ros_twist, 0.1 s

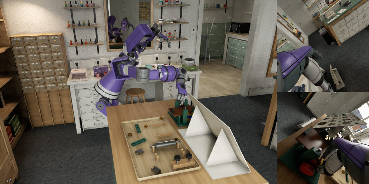R 509 -442 951, -27 -9 -96, 31 -95 0, 13, tips 15 27 124, 15 66 126, 6 44 63, -10 42 56. L 402 381 1205, 0 0 -100, -94 -34 0, 96, tips 15 12 123, 21 -106 124, 4 -106 125, -13 -107 122. Base. Camera 375 -1795 1580, -11 92 -37, 99 11 -2

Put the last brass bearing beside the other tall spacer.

right_twist: {linear: {x: 0.000, y: 0.000, z: 0.000}, angular: {x: 0.00, y: 0.00, z: 0.00}}
right_gripper: {position: 0.018}
right_thumb: {thumb_x: 0.000, thumb_y: -0.039, thumb_z: 0.007}
right_index: {index_x: 0.000, index_y: 0.023, index_z: 0.008}
right_middle: {middle_x: 0.000, middle_y: -0.001, middle_z: 0.030}
right_ring: {ring_x: 0.000, ring_y: -0.002, ring_z: 0.035}
left_twist: {linear: {x: 0.000, y: 0.000, z: 0.000}, angular: {x: 0.00, y: 0.00, z: 0.00}}
left_gripper: {position: 0.096}
left_thumb: {thumb_x: 0.000, thumb_y: 0.000, thumb_z: 0.000}
left_index: {index_x: 0.000, index_y: 0.000, index_z: 0.000}
left_middle: {middle_x: 0.000, middle_y: 0.000, middle_z: 0.000}
left_ring: {ring_x: 0.000, ring_y: 0.000, ring_z: 0.000}
cmd_vel: {linear: {x: 0.000, y: 0.000}, angular: {z: 0.00}}
